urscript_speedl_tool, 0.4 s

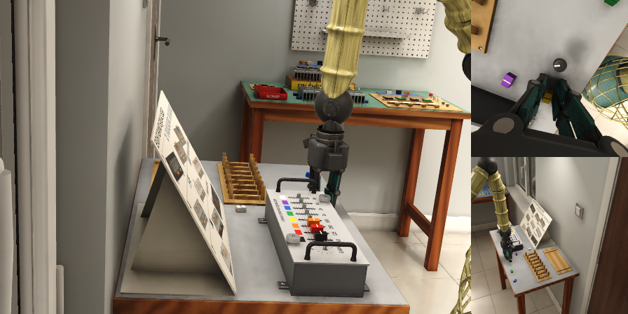R 239 503 1423, 0 100 0, 97 0 23, 21. Camera 517, 2 28 96, 100 -7 0

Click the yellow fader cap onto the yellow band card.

speedl(in_tool([0.002, 0.000, 0.004, 0.00, 0.00, 0.00]), a=5)
rq_move(254)
